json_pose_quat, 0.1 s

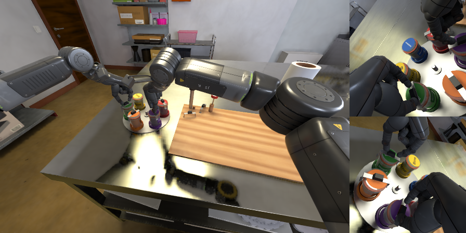R 589 93 108, 0 1 -100, 85 52 0, 11, tips 15 29 124, 15 65 125, 6 45 63, -10 42 56, -22 42 51. L 644 224 108, 1 1 -100, -79 62 0, 11, tips 15 -29 124, 16 -65 125, 7 -45 63, -10 -42 56, -22 -41 52. Base. Head 0 30. Camera 175 2 414, 76 0 -65, 0 -100 0
{"right": {"position": [0.589, 0.093, 0.108], "rotation": [0.002, -0.489, -0.872, -0.003], "gripper": 0.011, "thumb": [0.015, 0.029, 0.124], "index": [0.015, 0.065, 0.125], "middle": [0.006, 0.045, 0.063], "ring": [-0.010, 0.042, 0.056], "little": [-0.022, 0.042, 0.051]}, "left": {"position": [0.644, 0.224, 0.108], "rotation": [0.005, -0.437, 0.899, 0.002], "gripper": 0.011, "thumb": [0.015, -0.029, 0.124], "index": [0.016, -0.065, 0.125], "middle": [0.007, -0.045, 0.063], "ring": [-0.010, -0.042, 0.056], "little": [-0.022, -0.041, 0.052]}, "base": [0.000, 0.000, 0.000], "head": [0.000, 0.529]}

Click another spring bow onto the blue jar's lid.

{"right": {"position": [0.589, 0.076, 0.133], "rotation": [0.002, -0.501, -0.866, -0.002], "gripper": 0.015, "thumb": [0.015, 0.026, 0.124], "index": [0.015, 0.068, 0.125], "middle": [0.006, 0.043, 0.068], "ring": [-0.010, 0.041, 0.060], "little": [-0.021, 0.040, 0.056]}, "left": {"position": [0.640, 0.230, 0.135], "rotation": [0.004, -0.441, 0.898, 0.002], "gripper": 0.017, "thumb": [0.015, -0.026, 0.124], "index": [0.015, -0.069, 0.125], "middle": [0.007, -0.044, 0.069], "ring": [-0.010, -0.039, 0.061], "little": [-0.021, -0.039, 0.057]}, "head": [0.001, 0.528]}
